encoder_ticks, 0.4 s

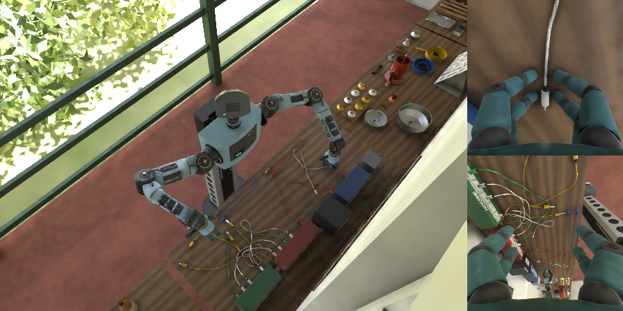R joints 64 117 -52 122 122 -91 -159, 298 -409 1137, 5 26 -96, -98 17 0, 88, tips 19 -52 131, 19 52 131, -19 52 131, -19 -52 131. L joints 68 71 -101 87 87 -59 -12, 421 423 816, -3 -5 -100, -88 48 0, 22, tips 19 19 131, 19 -19 131, -19 -19 131, -19 19 131. Torso joints 758. Base. Camera 780 -662 2594, -40 35 -85, 71 70 -5
2781,3377,1457,3432,3437,1013,235,88,19,-52,131,19,52,131,-19,52,131,-19,-52,131,2820,2861,904,3041,3039,1380,1911,22,19,19,131,19,-19,131,-19,-19,131,-19,19,131,758,0,0,2048

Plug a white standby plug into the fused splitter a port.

2780,3374,1459,3431,3436,1012,236,88,19,-53,131,19,52,131,-19,53,131,-19,-52,131,2818,2858,903,3037,3041,1381,1909,11,19,13,131,19,-14,131,-19,-14,131,-19,14,131,758,0,0,2048
